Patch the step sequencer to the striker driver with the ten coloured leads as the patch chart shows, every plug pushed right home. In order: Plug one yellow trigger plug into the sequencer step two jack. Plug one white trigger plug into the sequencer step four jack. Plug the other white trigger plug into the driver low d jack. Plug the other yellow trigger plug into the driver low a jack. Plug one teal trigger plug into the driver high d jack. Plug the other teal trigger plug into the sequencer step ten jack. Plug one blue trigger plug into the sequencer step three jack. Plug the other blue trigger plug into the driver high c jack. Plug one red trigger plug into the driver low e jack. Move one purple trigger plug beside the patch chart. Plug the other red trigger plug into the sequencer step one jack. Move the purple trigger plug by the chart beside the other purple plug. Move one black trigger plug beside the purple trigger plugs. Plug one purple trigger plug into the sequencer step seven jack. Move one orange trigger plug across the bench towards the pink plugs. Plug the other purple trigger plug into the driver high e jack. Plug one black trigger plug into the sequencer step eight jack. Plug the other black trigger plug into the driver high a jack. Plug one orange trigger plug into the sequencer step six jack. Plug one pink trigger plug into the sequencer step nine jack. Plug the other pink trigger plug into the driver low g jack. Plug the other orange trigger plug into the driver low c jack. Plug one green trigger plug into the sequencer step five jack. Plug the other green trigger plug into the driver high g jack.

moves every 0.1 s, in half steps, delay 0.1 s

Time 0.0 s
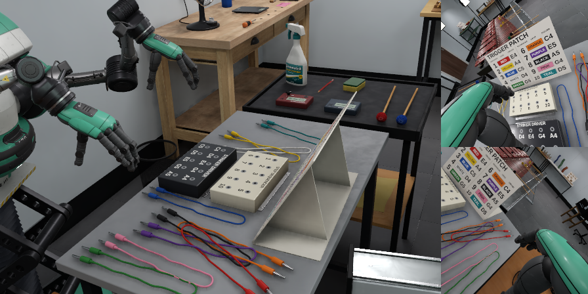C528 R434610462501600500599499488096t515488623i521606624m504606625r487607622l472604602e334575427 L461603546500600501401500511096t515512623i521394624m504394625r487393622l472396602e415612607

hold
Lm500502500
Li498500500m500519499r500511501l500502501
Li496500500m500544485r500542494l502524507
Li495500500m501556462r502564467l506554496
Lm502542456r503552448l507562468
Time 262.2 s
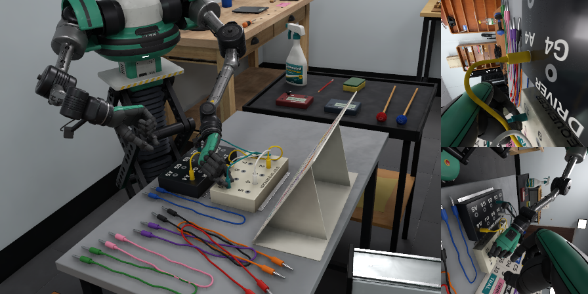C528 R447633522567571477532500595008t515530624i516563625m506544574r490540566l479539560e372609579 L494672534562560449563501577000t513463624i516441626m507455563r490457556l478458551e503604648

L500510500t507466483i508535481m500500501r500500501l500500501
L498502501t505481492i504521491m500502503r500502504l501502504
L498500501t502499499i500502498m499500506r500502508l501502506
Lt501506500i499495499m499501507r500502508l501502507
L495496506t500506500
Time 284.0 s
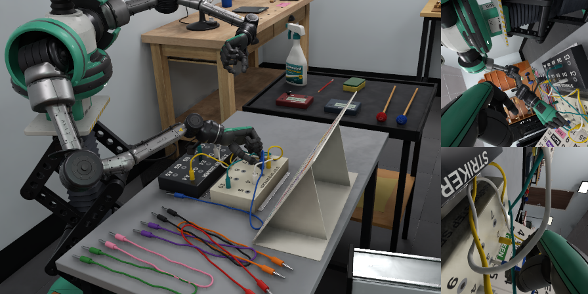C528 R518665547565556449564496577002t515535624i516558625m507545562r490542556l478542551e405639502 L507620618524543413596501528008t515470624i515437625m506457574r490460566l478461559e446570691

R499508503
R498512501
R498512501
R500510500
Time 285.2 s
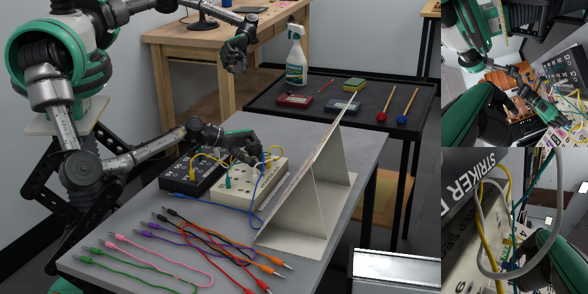C528 R518667548565556449564496577001t513535624i516558625m507545563r490543556l478542551e404639502 L506620618525543413596501528008t515470624i515437625m506457574r490460566l478461559e446570691

R500502500
R500508500r500501499l500501499
R500514500i507464480
R499522498t507537480i507464479m500500499
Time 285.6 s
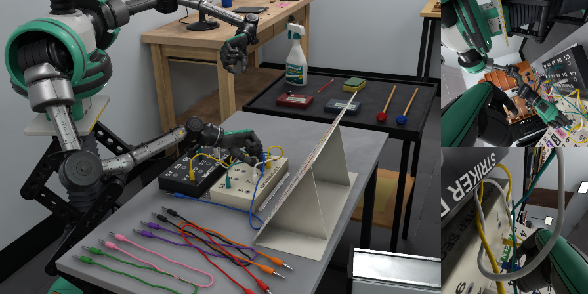C528 R518667548565556449564496577000t513536624i516558625m507545563r490543556l478542551e404640503 L506619618525543413596501528008t515470624i515437625m506457574r490460566l478461559e446570691

R499528498
R502530499
R502534499
hold
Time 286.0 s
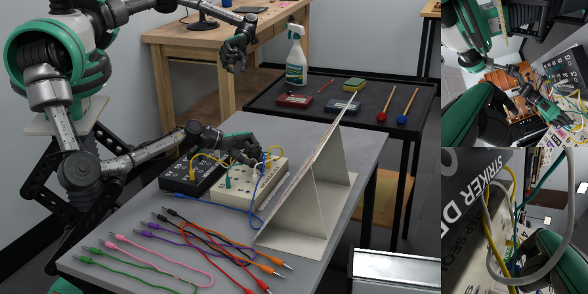C528 R517669548566555449563495577000t507536623i516555624m507545562r490543556l478542551e403640503 L506619618525543413596501528008t515470624i515437625m506457574r490460566l478461559e446570691

Rt513537482i507469482
Ri507468480
hold
R505520494i507468481
R502510496t512528489i505477488m500500502r500499502l500499501
R500500500t510510497i501495497m500499507r500499504l501498505
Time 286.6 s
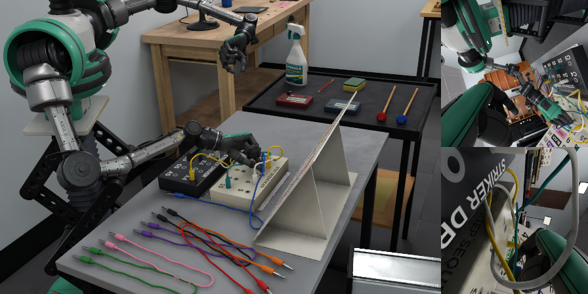C528 R517670549566555449563495577000t506536623i517553624m507545562r490543556l478542551e403641504 L506619618525543413596501528008t515470624i515437625m506457574r490460566l478461559e446570691

R501500502t509496501i499508501m500500507r500498508
Rt508494501i498510501m499499509r500499505
Rt506494501i499512502
Rt503495501i499506501r500500502l500500502
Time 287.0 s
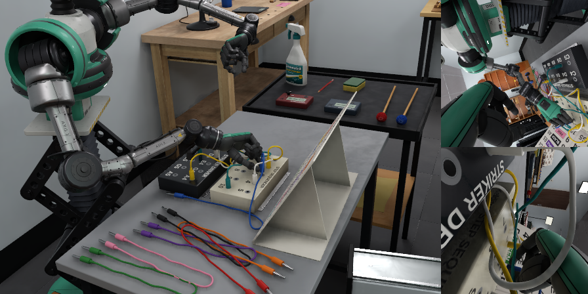C528 R517670549565556449564496577003t514534624i516558625m507544570r490541563l479540556e403641504 L507620618524543413596501528008t515470624i515437625m506457574r490460566l478461559e446570691

R500498500t501498500i500501500m500500502
Rt499500500m500500501r500500502
Rr500500502l500500502
hold
R498500501r500499501
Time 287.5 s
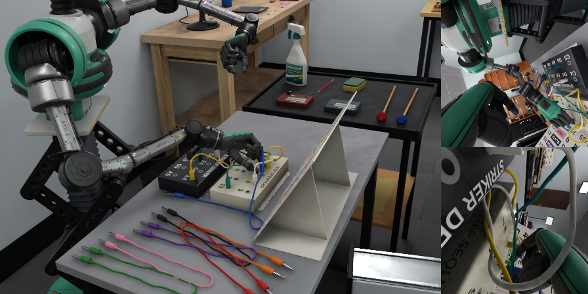C528 R517670549565556449564496577008t516530624i515563625m506544574r490541565l478540558e403641504 L507619618525543413596501528008t515470624i515437625m506457574r490460566l478461559e446570691

R501498497499500503500l501499501
R504496495500500507500
R508494490501500509500
R508494490500500507500
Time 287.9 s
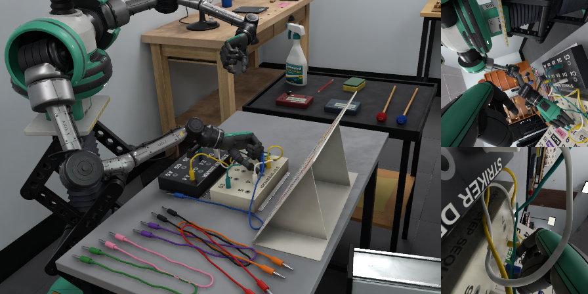C528 R517669548563558449564498577008t515530624i515563625m506544574r490540566l479539560e404640503 L506619618525543413596501528008t515470624i515437625m506457574r490460566l478461559e446570691

hold
hold
hold
R500498500t499505500i500496500
hold
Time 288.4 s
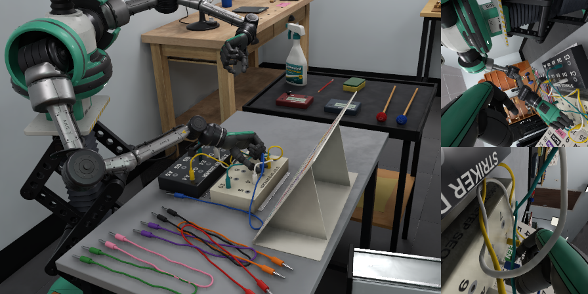C528 R518669547562560449564500577008t515531624i515563625m506544574r490540566l479539560e406639502 L506620618525543413596501528008t515470624i515437625m506457574r490460566l478461559e446570691

Rt500505500i500496500
Rt501500500i500495500
Rt501514495i502486495m500500499r500500499l500500499
Rt503529488i505473488m500500497r500500497l500500497
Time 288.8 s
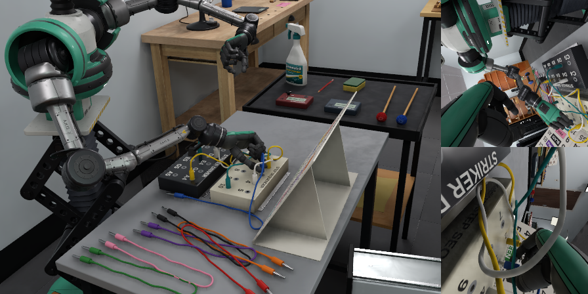C528 R518669547562560449564500577003t515533625i516559626m506544574r490540566l479539560e406639502 L506620618525543413596501528008t515470624i515437625m506457574r490460566l478461559e446570691

Rt505540480i508464479
Rm500500497r500500497l501500497
Rm500500497r500500497l501501498
Rm500500497l501501498
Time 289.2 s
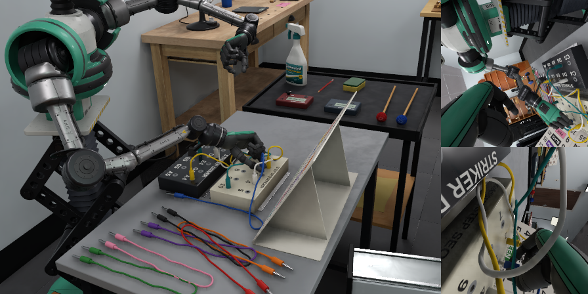C528 R518669547562560449564500577000t515536624i516558625m506544571r490540563l479539556e406639502 L506620618525543413596501528008t515470624i515437625m506457574r490460566l478461559e446570691

Rt505538480i508464479m500500497r500500497l500500498
Rm500500497r500500497l500500498
hold
R500502500m500500497r500501497l500501498
R500508500
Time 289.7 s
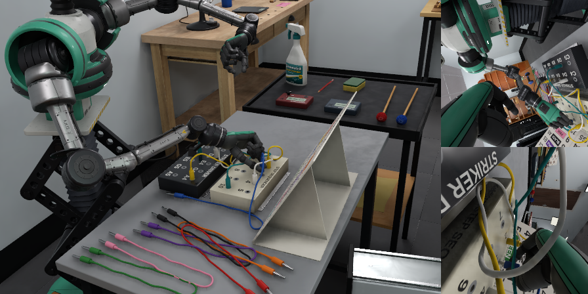C528 R518669547562560449564500577000t515536624i516558625m506544567r490540559l479540553e406639502 L506620618525543413596501528008t515470624i515437625m506457574r490460566l478461559e446570691

R500514500m500500497l500501498
R500518500501500502500
R499522498m500501498r500501499l500501499
R499526498
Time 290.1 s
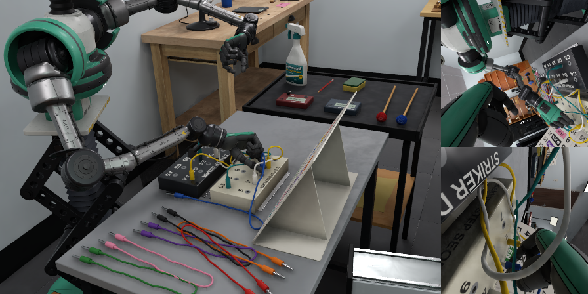C528 R518669547562559449564499577000t513536624i516558625m506544564r490541557l478541551e406639503 L506619618525543413596501528008t515470624i515437625m506457574r490460566l478461559e446570691

R501526497
R501524497m500500499r499502499
hold
hold
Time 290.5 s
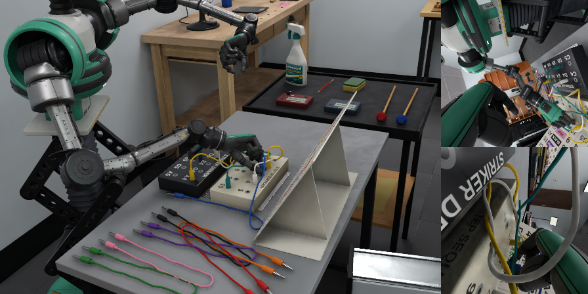C528 R518671547563560450564499577000t512536624i516558625m506545563r490542556l478542551e405639503 L506619618525543413596501528008t515470624i515437625m506457574r490460566l478461559e446570691

hold
R502516499
hold
R500516500
R501518497
hold
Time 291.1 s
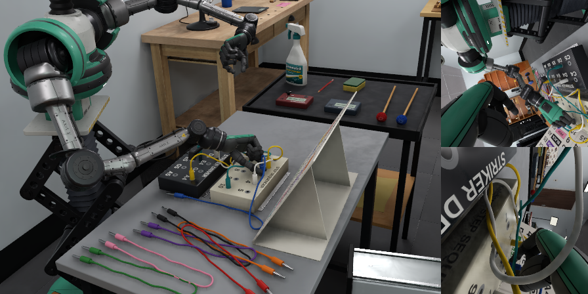C528 R518671547562559449564499577000t512536624i516558625m506545563r490543556l478542551e405639503 L506619618525543413596501528008t515470624i515437625m506457574r490460566l478461559e446570691

hold
hold
R502516499
hold
R500518500
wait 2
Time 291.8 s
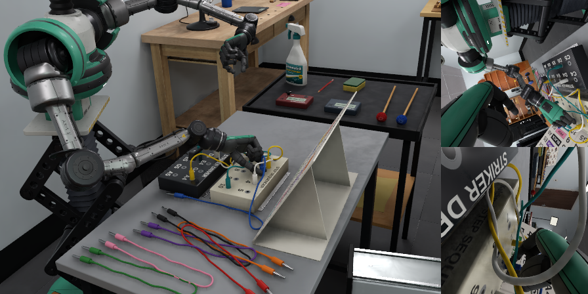C528 R518672547562559449564499577000t512536624i516558625m506545563r490543556l478542551e405640503 L506619618525543413596501528008t515470624i515437625m506457574r490460566l478461559e446570691

hold
hold
R501516497
hold
R501518497
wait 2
R500508500t507535483i507467482m500500501r500500501l500500501
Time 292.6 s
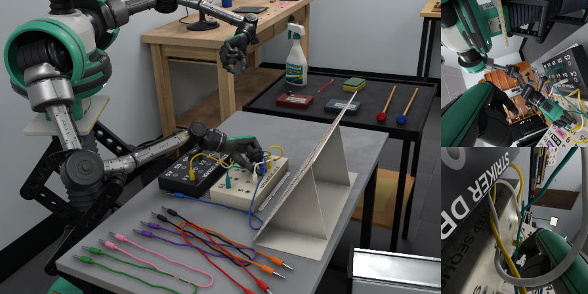C528 R518672547563559450564499577000t512536624i516558625m506545563r490543556l478542551e405640503 L506619618525543413596501528008t515470624i515437625m506457574r490460566l478461559e446570691

R499500503t505520492i504481492m500498503r500499504
R499500503t503502499i500498499m500499506r500498509l501498504
Rt502495500i499505500m500499506r500499506l501497507
Rt501495500i497506500m500500506
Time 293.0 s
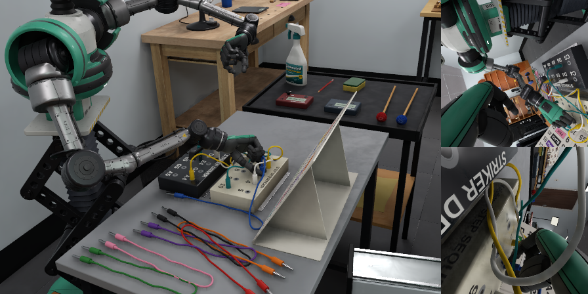C528 R518672547562560449564499577002t514534624i518559625m506544567r490541562l478541554e405640503 L507620618524543413596501528008t515470624i515437625m506457574r490460566l478461559e446570691

Ri497505500m500500503r500500502
R500498500i499502500m500500502l500500502
Rm500500502r500500502
Rt500501500i500499500m500500502r500499501
Rm500500502r500499501
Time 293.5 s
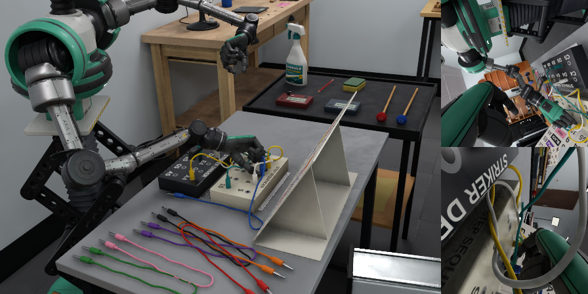C528 R518672548562560449564500577009t515530624i515563625m506544572r490541565l478539559e405640503 L506619618525543413596501528008t515470624i515437625m506457574r490460566l478461559e446570691

Rm500500502
R502500499
hold
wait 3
R498498501
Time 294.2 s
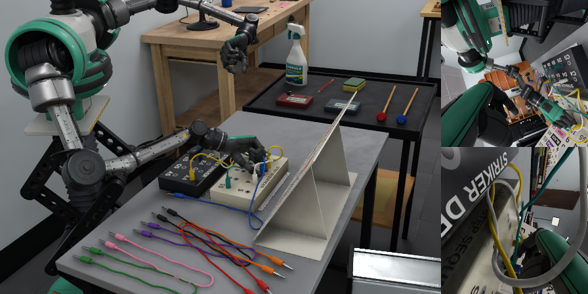C528 R518672548562560449564500577007t515531624i515563625m507544574r490540566l478539559e406639503 L506620618525543413596501528008t515470624i515437625m506457574r490460566l478461559e446570691

R498494501
R499492498
R502490496
R502490496
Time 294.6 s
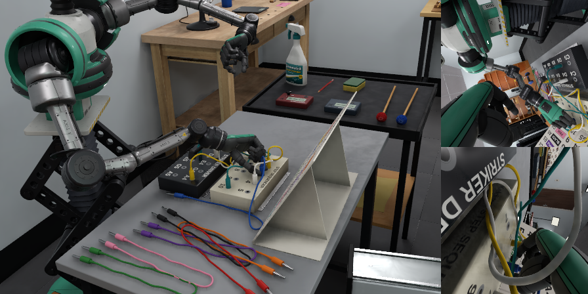C528 R518671548562560449564500577007t515531624i515563625m507544574r490540566l478539559e406639503 L506620618525543413596501528008t515470624i515437625m506457574r490460566l478461559e446570691

hold
hold
hold
Rt500505500i501495500
hold
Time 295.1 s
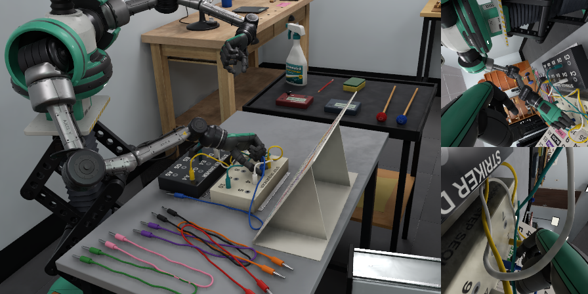C528 R518670547562560449564500577006t515532624i515562625m507544574r490540566l478539559e406639503 L506620618525543413596501528008t515470624i515437625m506457574r490460566l478461559e446570691

Ri501495500
Rt500506498i501493498
Rt502522492i504479491m500500497r500500498l501501498
Rt504534483i506466482r500500497
Rt505538480i506463478m500500497l501501497
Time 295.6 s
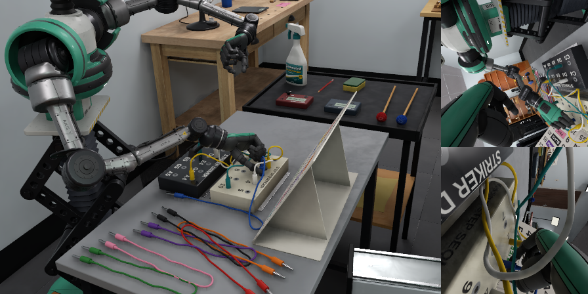C528 R518670547562560449564500577001t515535624i517559626m507544574r490540565l478539559e406639503 L506620618525543413596501528008t515470624i515437625m506457574r490460566l478461559e446570691

R498500501498500501500i504464479m500500497r500500497
Rm500500497r500500497l500500498
Rm500500497l500500498
R498498501m500500497r500500497l500500498
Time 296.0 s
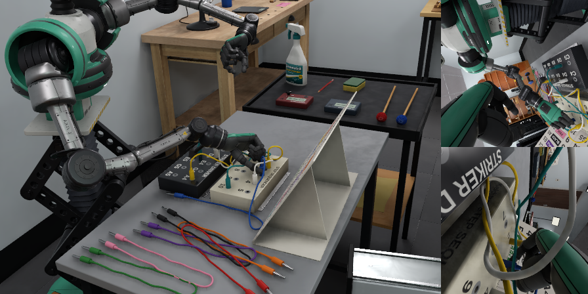C528 R518670547561560449564500577000t515536624i516558625m507544570r490540562l479540556e406639503 L507620618524543413596501528008t515470624i515437625m506457574r490460566l478461559e446570691

hold
Rm500500497r500501497l500501498
R498500501
R498504501m500500497r500501498l500501498
R498508501
R501510502
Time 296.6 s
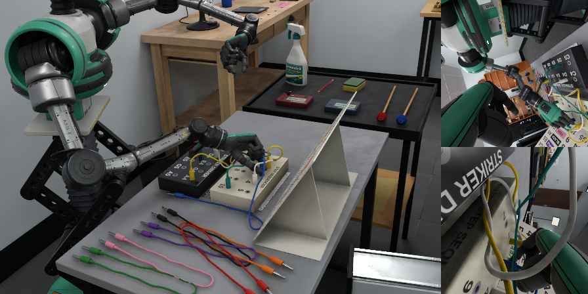C528 R518670547562560449564500577000t514537624i516558625m507544564r490541557l478541552e406639503 L506619618525543413596501528008t515470624i515437625m506457574r490460566l478461559e446570691

R501512502m500501499r500501499l500501499
R500514500
R500514500
Rr500502499
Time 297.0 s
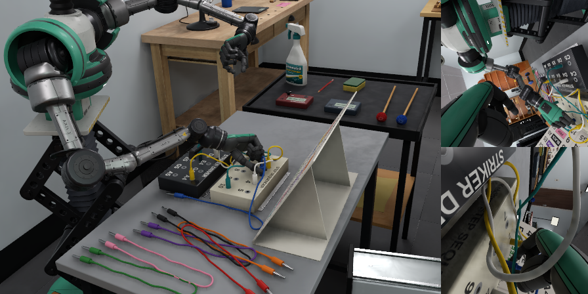C528 R518671547562559449564500577000t513537624i516558625m507545563r490542556l478542551e406639503 L506619618525543413596501528008t515470624i515437625m506457574r490460566l478461559e446570691

hold
hold
R500514500
R500516500
hold
R500518500
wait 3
R499518498
hold
R499520498
R499522498
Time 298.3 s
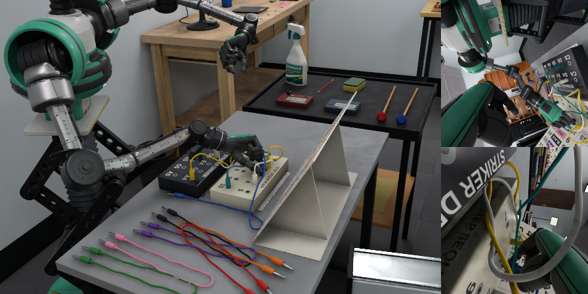C528 R518671547563559449564499577000t513537624i516558625m507545563r490544556l478542551e406639503 L506619618525543413596501528008t515470624i515437625m506457574r490460566l478461559e446570691

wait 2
R500510500t507533484i507466482r499499501l501499501
R501500502t505520492i504479491m500499504r500498503l501498503
R501500502t503503499i501496498m500497507r500499505l501498506
R498500501t502497500i500502500m499499506r500498506l501498507
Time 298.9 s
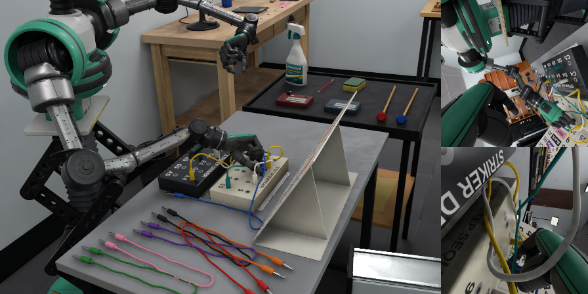C528 R518671547562560449564500577000t513536624i516558625m507545564r490542557l478541552e406639503 L506619618525543413596501528008t515470624i515437625m506457574r490460566l478461559e446570691

R495494503r500499504l500499505
R490484510t501498500i499502500m500500502r500500502l500499503
R483464514m500500502r500500502
R478446517i499500500m500500502r500500502
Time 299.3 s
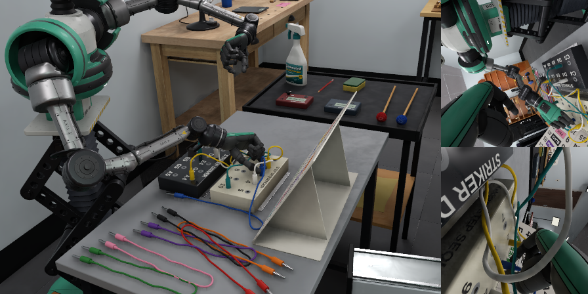C528 R517669548561560449564500577004t515533624i516561625m506543570r490541563l478539559e406639503 L507619618525543413596501528008t515470624i515437625m506457574r490460566l478461559e446570691

R479430515500496500500t500500501i500499500m500500502r500500502
R478420507501490502500t500501500m500500502r500500502
R472428498503476505500t500501500m500500502
R463446489506460508500m500501502r500499501
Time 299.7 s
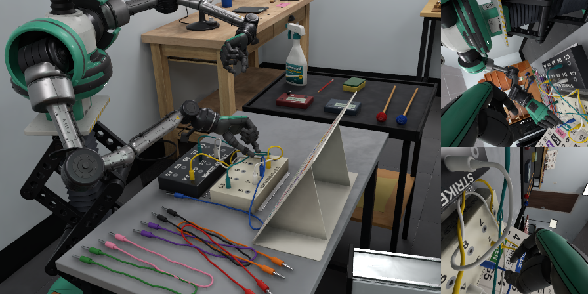C528 R513656551563560451561500579004t515532625i516560625m506543572r490541565l478539559e406637499 L506619618525543413596501528008t515470624i515437625m506457574r490460566l478461559e446570691

R456460482506450513500
R451472478507444514500
R445484477507444514500
R444496475505446514500
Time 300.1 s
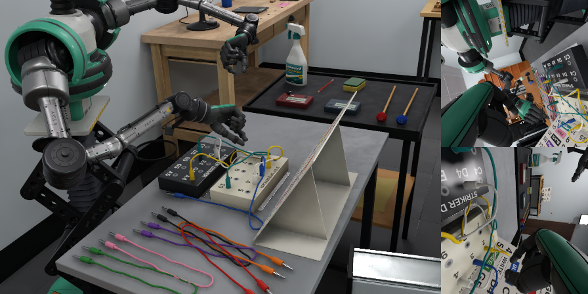C528 R504647549571566476532501595004t515533624i516560625m506544574r490540566l479539559e403620481 L506619618524543413596501528008t515470624i515437625m506457574r490460566l478461559e446570691

R444504475503448515500
R443506474503448515500e471440472
R441506475502446513500e472466483
R439508474502444513500
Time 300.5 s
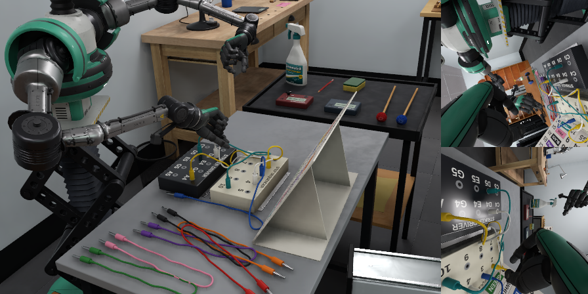C528 R491647545567574506490500600004t515533624i516560625m506544574r490540566l479539559e395600470 L507619618524543413596501528008t515470624i515437625m506457574r490460566l478461559e446570691

R439508474499442513500
R440506476497440514500
R438506477495440513500
R438508477495442513500
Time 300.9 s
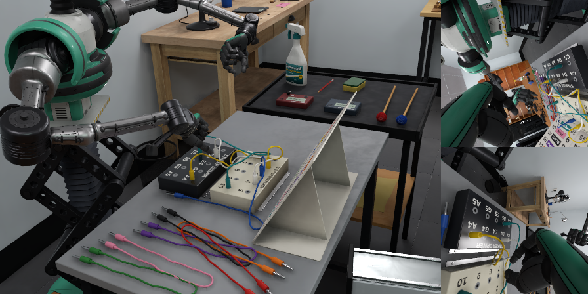C528 R479649542555579528456500590004t515533624i516560625m506544574r490540566l479539559e394598469 L506620618524543413596501528008t515470624i515437625m506457574r490460566l478461559e446570691

R441518477493442512500
R445532480491442511500
R449554482490444510500
R454574483488446508500
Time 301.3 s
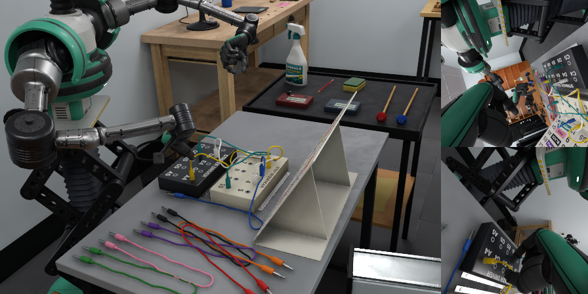C528 R464654538531585543420499560004t515533624i516560625m506544574r490540566l479539559e397603471 L506619618525543413596501528008t515470624i515437625m506457574r490460566l478461559e446570691

R464576486490454507500
R474560491492466506500
R485536496495480503500
hold
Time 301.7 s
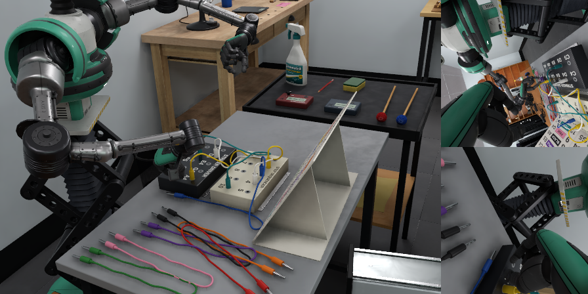C528 R457667536516588545407498536004t515533624i516560625m506544574r490540566l479539559e400610474 L507620618525543413596501528008t515470624i515437625m506457574r490460566l478461559e446570691

hold
hold
R499514506499504498500
R502528511499506498500
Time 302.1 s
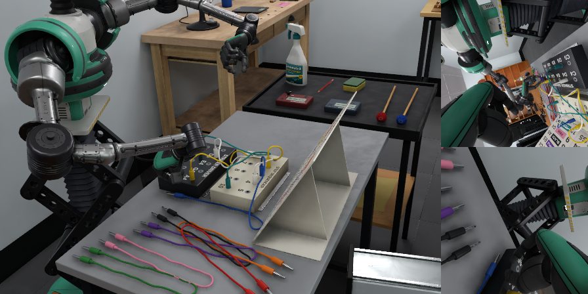C528 R456669536514588545406498533004t515533624i516560625m506544574r490540566l479539559e401611475 L506619618525543413596501528008t515470624i515437625m506457574r490460566l478461559e446570691

R503538515499508498500
R504540517499510498500
R505538514499508498500e502510506
R503530512501504497500
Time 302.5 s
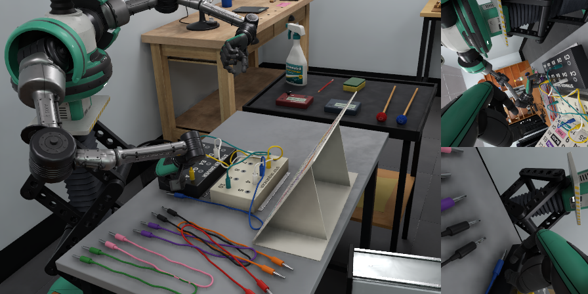C528 R457678539518589543408499539004t515533624i516560625m506544574r490540566l479539559e401614477 L506620618525543413596501528008t515470624i515437625m506457574r490460566l478461559e446570691

R503522508
R501516504
R500512500
R499508498
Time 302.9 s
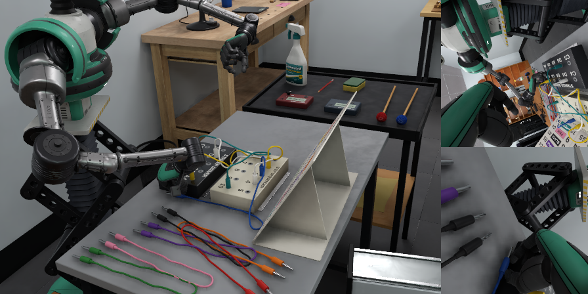C528 R458681540519588543408500540004t515533624i516560625m506544574r490540566l479539559e402616478 L506620618525543413596501528008t515470624i515437625m506457574r490460566l478461559e446570691

R498506494
R496506491
R497504488
R497504488
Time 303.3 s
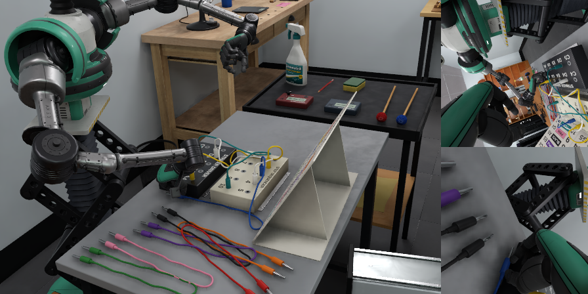C528 R457681539519588543408500540004t515533624i516560625m506544574r490540566l479539559e401615478 L506620618525543413596501528008t515470624i515437625m506457574r490460566l478461559e446570691

R497500492i500500501
R499494498
R502494506
R505496511
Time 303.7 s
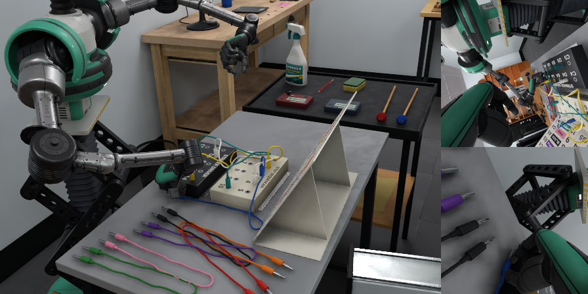C528 R457681538519588543408500540004t515533624i516560626m506544574r490540566l479539559e401614477 L506620618524543413596501528008t515470624i515437625m506457574r490460566l478461559e446570691

R505502511i500500499
R502508506
R499512498
R497514495
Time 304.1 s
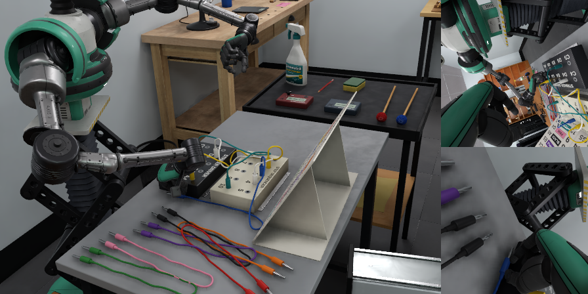C528 R458681540519588543408500540004t515533624i516560625m506544574r490540566l479539559e402616478 L506619618525543413596501528008t515470624i515437625m506457574r490460566l478461559e446570691

R495516489
R494518485t500503500i500498500
R493518483t501507498i501494498m500500497r500501498l500501498
R492518481t502511497i501491497r500500497l501500497
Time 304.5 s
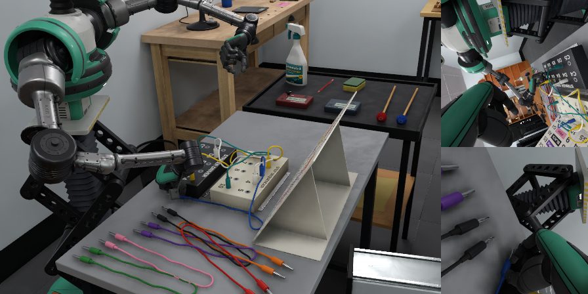C528 R457682538519588544408500540004t513533624i516560625m506544574r490540566l479539559e401615477 L506619618525543413596501528008t515470624i515437625m506457574r490460566l478461559e446570691

R492516481t502509498i501492498m500500497l501501497
R492512481t504508498i501493498m500500497r500500497l501501497
R493510483m500500497r500500497
R494506487t504505499i501494498m500500497l500500498
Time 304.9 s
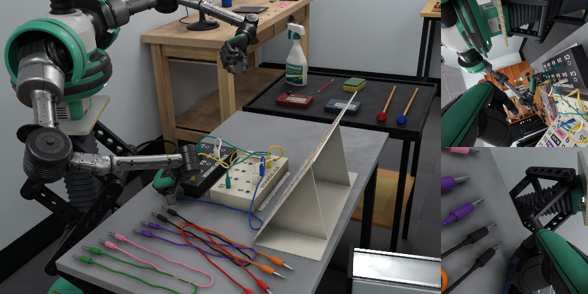C528 R455683534519588543408501540003t512534624i516560625m507544570r490540562l479540555e399613476 L506620618524543413596501528008t515470624i515437625m506457574r490460566l478461559e446570691

R497502492t502504499i500496499m500500497r500500497l500500498 L500498500
R498500497t502503499i501497499m500500497r500501498
Rt501502499i500498499m500500499r499501499l500501500
Rm500499501r499501501l500500501
